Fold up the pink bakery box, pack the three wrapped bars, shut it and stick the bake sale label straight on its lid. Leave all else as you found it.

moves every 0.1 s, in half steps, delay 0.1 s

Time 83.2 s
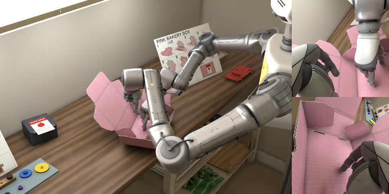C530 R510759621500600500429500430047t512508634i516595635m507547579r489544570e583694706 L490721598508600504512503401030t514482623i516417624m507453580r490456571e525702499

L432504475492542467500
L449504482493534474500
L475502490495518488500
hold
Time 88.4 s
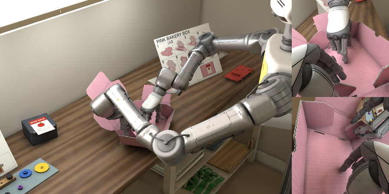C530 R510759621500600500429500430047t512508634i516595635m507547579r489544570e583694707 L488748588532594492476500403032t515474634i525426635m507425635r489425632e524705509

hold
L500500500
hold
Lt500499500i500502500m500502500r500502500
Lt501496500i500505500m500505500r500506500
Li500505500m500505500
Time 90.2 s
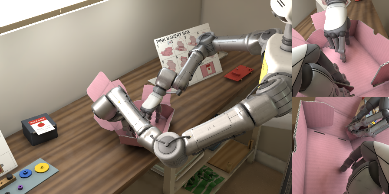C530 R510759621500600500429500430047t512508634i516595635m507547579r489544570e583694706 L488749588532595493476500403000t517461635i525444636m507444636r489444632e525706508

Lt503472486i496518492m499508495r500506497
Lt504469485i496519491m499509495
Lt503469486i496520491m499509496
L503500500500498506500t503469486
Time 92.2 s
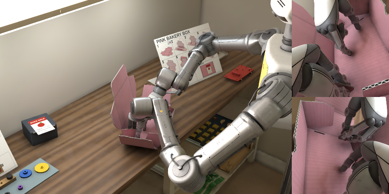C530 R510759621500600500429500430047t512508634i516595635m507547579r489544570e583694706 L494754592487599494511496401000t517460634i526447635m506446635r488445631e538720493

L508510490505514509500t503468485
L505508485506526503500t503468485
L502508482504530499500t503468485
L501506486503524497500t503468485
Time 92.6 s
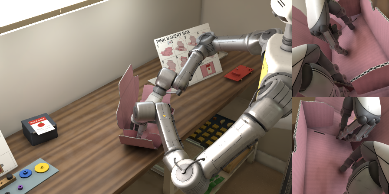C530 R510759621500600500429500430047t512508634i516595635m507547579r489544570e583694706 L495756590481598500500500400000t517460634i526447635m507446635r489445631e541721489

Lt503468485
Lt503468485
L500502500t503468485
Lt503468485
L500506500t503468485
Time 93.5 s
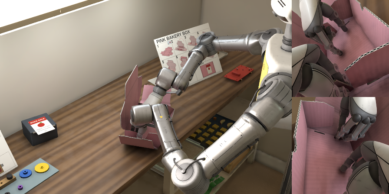C530 R510759621500600500429500430047t512508634i516595635m507547579r489544570e583694706 L495757589481598502491501400000t517459634i525447635m507446634r489445631e540719487

L497524500t503468485i495519491
L499526499t504468485m500508496r500504498
L499528499t504468485
Lt504468485
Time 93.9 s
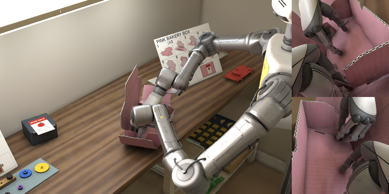C530 R510759621500600500429500430047t512508634i516595635m507547579r489544570e582694706 L495758589480598503491501400000t517459634i524447635m507446634r488445631e540719487

Lt504468485r500503499
Lt504468485
Lt504468485
Lt504468485
R506498503t499494500i500505501 L499526499t504468485
R506458503t498489500i500510500r500500501 L499528499t504468485
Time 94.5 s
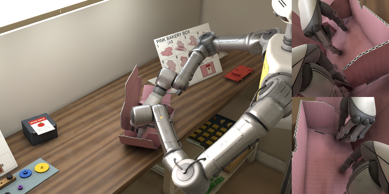C530 R511759621500600500429500430048t511507634i516596635m507547579r489544570e582694706 L495758589481598502491501400000t517460634i524447635m507446634r488445631e540719487

R504410499t498486499i501513499m500500501 L499528499t504468485
R506378497t498488499i500511499 Lt504468485
R512378513499506499500 L500526497t504468485
R521390538494514497500 Lt504468485
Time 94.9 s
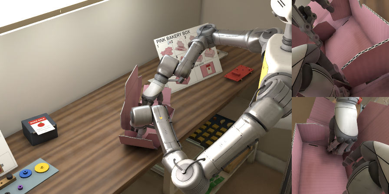C530 R512740621500600500428500430072t509491633i516612634m507547580r489544571e582685709 L495759589481598502491501400000t517460634i524448635m507447634r488446631e540719487

R536420570489526497500e566444556 L500528497t504467485
R547456600486538496500e600462566 Lt504467485
R553480616482544498500 L500530497t504467485
R556490619482544498500 Lt504467485
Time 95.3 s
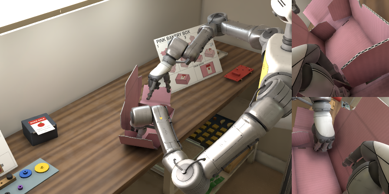C530 R520726637501600492415496448072t509490633i516610635m507547580r489544571e595673721 L495759589481598503491501400000t517460634i524448635m507447634r488446631e541719487

R556494619483546499500 Lt504467485
R556500613482550500500 Lt504467485
R550512592483552505500 Lt504467485
R544528560485554511500 Lt504467485
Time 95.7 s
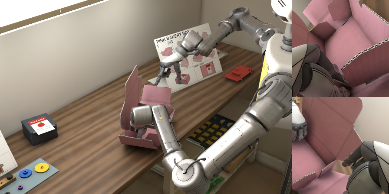C530 R532724661494598479402490481072t509490633i516610635m507547580r489544571e625669731 L495759590481598502491501400000t517460634i524448635m507447634r488446631e541719487

R534546529488554516500 Lt504467485
R527558506492556521500 Lt504467485
R523560493493554522500 Lt504467485
R521560487493552522500 Lt504467485
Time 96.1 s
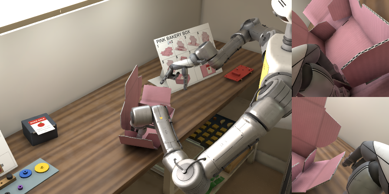C530 R538734667473594477405478521072t509490633i516610635m507547580r489544571e642683731 L495759590481598502491501400000t517460634i524448635m507447633r488446631e540719487

R515546489496540517500e524616454 Lt504467485
Re510556475 Lt504467485
R499506496500506503500 Lt504467485
Lt504467485
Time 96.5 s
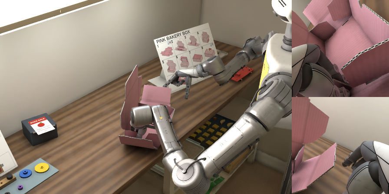C530 R540740666459590482415470542072t509490633i516610635m507547580r489544571e648706723 L495759590481598502491501400000t517460634i524448635m507447633r488446631e540719488

Lt504467485
Lt504467485
Lt504467485
Lt504467485
R497502500 Lt504467485
Lt504467485
Lt504467485
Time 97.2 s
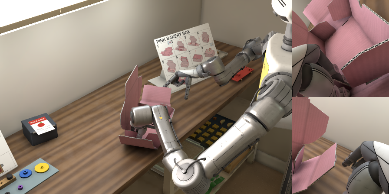C530 R540741666459589482415470543072t509490633i516610635m507547580r489544571e648707723 L495759590481598502491501400000t517460634i524448635m507447633r488446631e540719488

Lt504467485
Lt504467485
Ri501502499 Lt504467485
Ri502502499m500500505r500499502 Lt504467485
Ri505503500m499505525r499499517 Lt504467485
Ri507504499m498531547r498514545 Lt504467485
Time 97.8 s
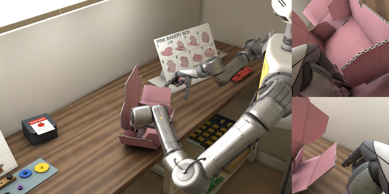C530 R540741666459589482415470543071t509490633i517608636m507547584r489543572e648707723 L495759590481598502491501400000t517460634i524448635m507447633r488446631e540719488

Ri507504499m499556546r498547556 Lt504467485
Rm500552527r500563540 Lt504467485
Rm502529508r501554515 Lt504467485
Rm501516501 Lt504467485
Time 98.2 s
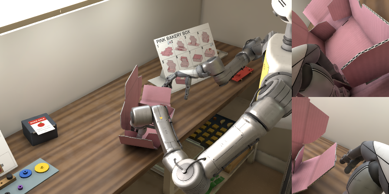C530 R540741666459589482415470543100t509490633i525612635m505601635r488594632e648707723 L495759590481598502491501400000t517460634i524448635m507447633r488446631e540719488

Rm501510500r501512499 Lt504467485
Lt504467485
Lt504467485
Re494484508 Lt504467485
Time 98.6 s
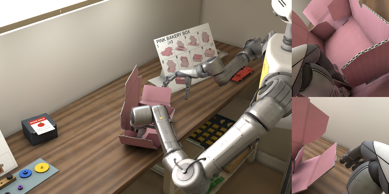C530 R540741666459589482415470543104t509490633i525613635m506612635r489613632e648707723 L495759590481598502491501400000t517460634i524448635m507447633r488446631e540719488

Re481458520 Lt504467485
Re472438528 Lt504467485
Re466432528 Lt504467485
Re463430525 Lt504467485
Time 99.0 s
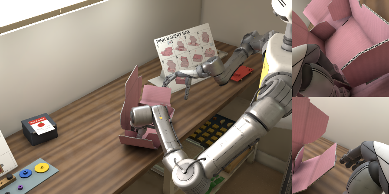C530 R540741666459589482415469543104t509490633i525613635m506613635r489613632e645700726 L495759590481598502491501400000t517460634i524448635m507447633r488446631e540719488

Re465434521 Lt504467485
Re467438517 Lt504467485
Re468444513 Lt504467485
Lt504467485
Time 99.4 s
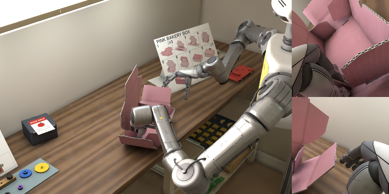C530 R540741666459589482415469543104t509490633i525613635m506613635r489613632e637686730 L495759590481598502491501400000t517460634i524448635m507447633r488446631e540719488

Lt504467485
Lt504467485
Lt504467485
Lt504467485
R499506499 Lt504467485
R497522494499498499500 Lt504467485
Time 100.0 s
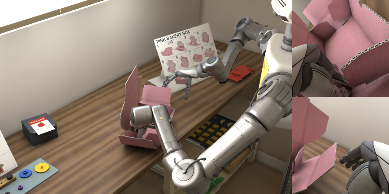C530 R540741666459589482415470543104t509490633i525613635m506613635r489613632e635682731 L495759590481598502491501400000t517460634i524448635m507447633r488446631e540719488

R494534487500498503500 Lt504467485
R490522471504500510500e481546488 Lt504467485
R490506456506502516500e471556483 Lt504467485
R489498448508502517500 Lt504467485
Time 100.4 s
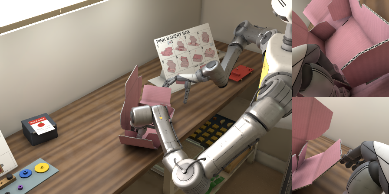C530 R539746663456588482416467542104t509490633i525613635m506613635r489613632e633689729 L495759590481598502491501400000t517461634i524448635m507447633r488446631e540719487

R489496446509502519500 Lt504467485
R489488440511504525500 Lt504467485
R489482434513506529500e456584451 Lt504467485
R488482438511504525500 Lt504467485
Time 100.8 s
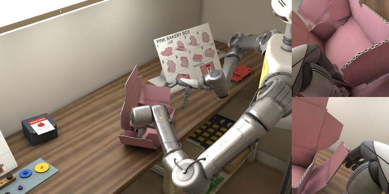C530 R537744652443581489423452541104t509490633i525613635m506613635r489613632e627704723 L495759590481598502491501400000t517461634i524448635m507447633r488446631e540719487

R483486442509504519500 Lt504467485
R478494452506514513500 Lt504467485
R472496460503518506500 Lt504467485
R463496474500512500500e451530458 Lt504467485
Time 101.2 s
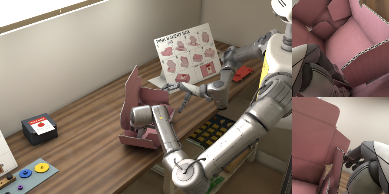C530 R533740641431572498434438542104t509490633i525613635m506613635r489613632e617719711 L495759590481598502491501400000t517461634i524448635m507447633r488446631e540719488

R453494486501502499500i500499500e457500482 Lt504467485
R451496493503492497500e467480503 Lt504467485
R458496495502484496500e478470514 Lt504467485
R471498494503480494500i501498500e489466523 Lt504467485
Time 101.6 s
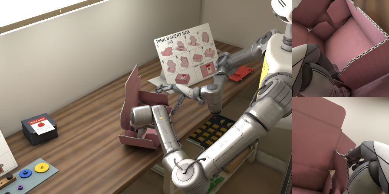C530 R524740637431573501435438543104t509489633i524612634m506613635r489613632e609721706 L495759590481598502491501400000t517460634i524448635m507447633r488446631e540719488

R482500492503478494500i501496501e496464525 Lt504467485
R486502491503476494500i501496501 Lt504467485
R486502491503476492500t500503501i501495502 Lt504467485
R488504489505478490500i501495502 Lt504467485
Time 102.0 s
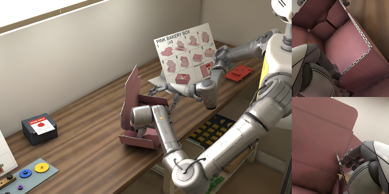C530 R520739635435575493427440531104t508488632i524609635m506613635r489613632e607714711 L495759590481598502491501400000t517460634i524448635m507447633r488446631e540719488

R489506488508480488500t501505501i501494501 Lt504467485
R488506489509482486500i501495501 Lt504467485
R488506489509484486500t501505501i501496501 Lt504467485
R491508490512490486500i501494502e470470503 Lt504467485
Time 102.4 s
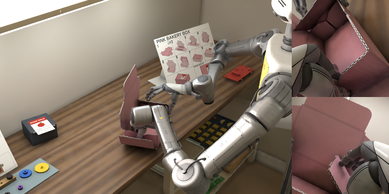C530 R518740633443581488418445516104t509488632i524604636m506613635r489613632e605707714 L495759590481598502491501400000t517460634i524448635m507447633r488446631e540719488

R491508490514494485500t501505502i501495501 Lt504467485
R491510490515496484500i501498500 Lt504467485
R489512491515498484500t501506501i501501499 Lt504467485
R490514492516500482500t501507501 Lt504467485
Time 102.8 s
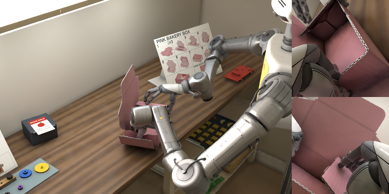C530 R517742631452587492412453507103t509488632i524601637m506613635r489613632e599702714 L495759590481598502491501400000t517460634i524448635m507447633r488446631e540719488

R490514492516502482500t501507501i501501500 Lt504467485
R489514494518504484500 Lt504467485
R490514495518506484500t501504501 Lt504467485
R492514497519508485500i500498501e456490472 Lt504467485
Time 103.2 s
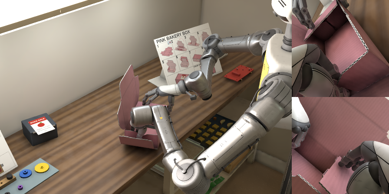C530 R516744630463593503407463504102t509490632i525604637m506613635r489613632e591699710 L495759590481598502491501400000t517460634i524448635m507447633r488446631e540719488

R492514500519508485500 Lt504467485
R492514500518510487500i500496501 Lt504467485
R497512503515506487500i500498500 Lt504467485
R504510507508494488500 Lt504467485
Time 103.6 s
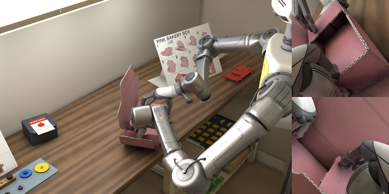C530 R516746630472595517404471505102t509490632i525603637m506613635r489613632e582697704 L495759590481598503491501400000t517460634i524448635m507447633r488446631e540719488

R514506512501482489500i499500500 Lt504467485
R522506515498476489500i499498501 Lt504467485
R522504515496474490500e532464541 Lt504467485
R519502518496470490500 Lt504467485
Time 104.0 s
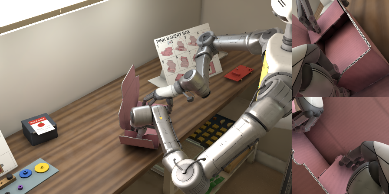C530 R518747632478596516403479494102t509492633i525607636m506614635r489613632e584693708 L495759590481598503491501400000t517460634i524448635m507447633r488446631e540719488

R516500521496468490500i500497500m500497500 Lt504467485
R514500522496468493500i500499500m500497501 Lt504467485
R513500518496472493500t500498500i500500499m500497501 Lt504467485
R509502510497484494500t499497500i500503499 Lt504467485
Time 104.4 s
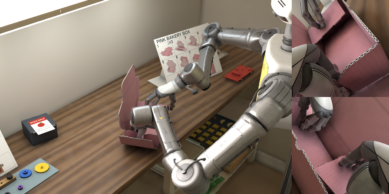C530 R521746635480597509405483472100t509493633i524605637m507613635r489613632e592685717 L495759590481598503491501400000t517460634i524448635m507447633r488446631e540719487

Ri500505498 Lt504467485
R501504501i501506498 Lt504467485
Ri501507498 Lt504467485
Ri501508497m500497500 Lt504467485
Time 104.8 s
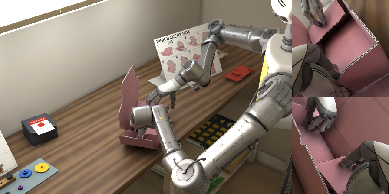C530 R523746636481598507407484466103t509490633i524605637m507613635r489613632e595682719 L495759590481598503491501400000t517460634i524448635m507447633r488446631e540719488

Ri500508497e513530499 Lt504467485
Ri500505499e527562497 Lt504467485
R500504500i500504499m500496501e533578492 Lt504467485
Rm500496501e533582486 Lt504467485
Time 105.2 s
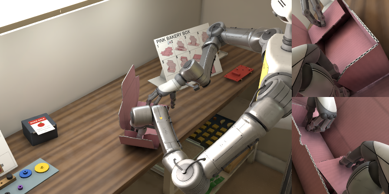C530 R523746636481598507407484466104t509490633i525611635m506614635r489613632e598688719 L495759590481598503491501400000t517460634i524448635m507447633r488446631e540719488

Re534584480 Lt504467485
Ri500499500m500496501e534582478 Lt504467485
Re524558481 Lt504467485
Lt504467485
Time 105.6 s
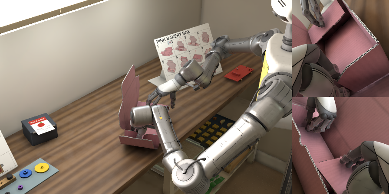C530 R523746636481598506407484466104t509490633i525613635m506613635r489613632e605704715 L495759590481598503491501400000t517460634i524448635m507447633r488446631e540719488

Lt504467485
Rm500495501 Lt504467485
Lt504467485
R500504503t500503501i500496501r500499500 Lt504467485
R496504504500498497500t501506501i500492501m500494500r500495500 Lt504467485
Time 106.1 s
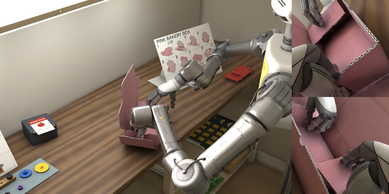C530 R523746636481598507407484466104t509490633i525612635m506613635r489613632e606707714 L495759590481598503491501400000t517460634i524448635m507447633r488446631e540719488

R493502507t501509501i500490501m500491500r500492500 Lt504467485
R491502508500496494500t502510500i500490500m500488500r500490500 Lt504467485
R491502508500496494500t501509500i500490500m499487501r500489500 Lt504467485
R493502507499496496500t501508500i500490500m499487501r499489500 Lt504467485
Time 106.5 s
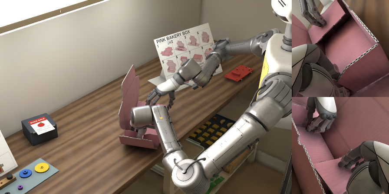C530 R521746637482598506408486463086t510501634i525599636m508608635r489605631e605706715 L495759590481598503491501400000t517460634i524448635m507447633r488446631e540719488

R494502508497496497500t501509500i500490500m499487501r499489500 Lt504467485
R494504508499496496500t502509500i500489500m499488500r499488500 Lt504467485
R492504510499494496500t501509500i500489500m499488500r500488500 Lt504467485
R494504508499494496500t501509500i500489500m499488500r500488500 Lt504467485
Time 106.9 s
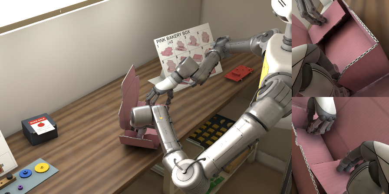C530 R520745637483598503410486459064t512512634i525586636m507599636r489595631e605703716 L495759590481598503491501400000t517460634i524448635m507447633r488446631e540719488

R495504510499494496500t501509500i500489500m499488500r500488500 Lt504467485
R494506511499494493500t499496500i500494500m500488500r499488500 Lt504467485
R494506511499494493500i500493499m500488499r499488500 Lt504467485
R494508508499492493500m500487499r499488500 Lt504467485r501503499
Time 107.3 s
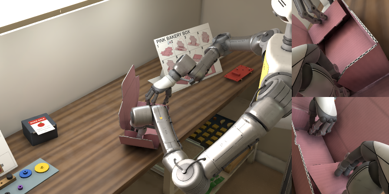C530 R518744638484599501413486453050t513515635i525576636m507588636r489586632e605699718 L495759590481598503491501400000t517460634i524448635m507447633r488446631e540719488

R494508511500492494500m500487499r499488500 Lt504467485
R494510511500492494500t500505499i500498499m499499499 Lt504467485
R495510512499490493500t501520498i499491498m499497499 Lt504467485
R495510512499490493500t503532494i498485496m499494498 Lt504467485
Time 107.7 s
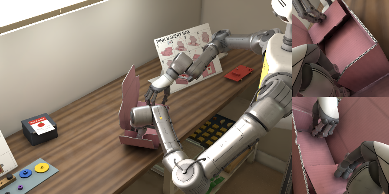C530 R517743638485599499417487446045t513514634i525571635m507580635r489579632e603695719 L495759590481598503491501400000t517460634i524448635m507447633r489446631e540719488

R492510512499490493500t503533492i498485496m500490498 Lt504467485
R492510512499490493500t502528492i499485496m500489498r499491500 Lt504467485
R491510511499488493500t502526492i499487496m500491498r499488499 Lt504467485
R491510508499486493500t501520494i499489497m500493499r499487499 Lt504467485
